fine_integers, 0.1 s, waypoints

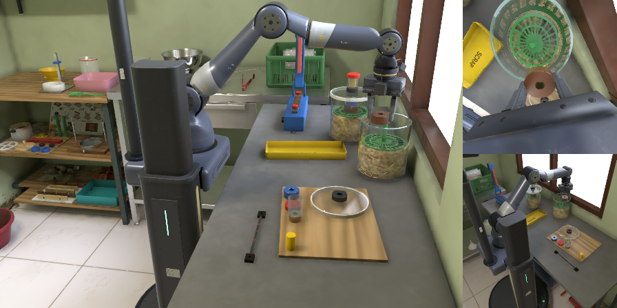R 87 -606 219, 0 1 -100, -32 -95 -1, 53. Base. Camera -1236 -492 681, 88 24 -41, 25 -97 -5
8712,-60580,21923,-30934,5050,29,5279,0,0,0

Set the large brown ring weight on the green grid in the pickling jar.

11027,-61769,21697,-30959,4867,-166,4295,15,-25,14
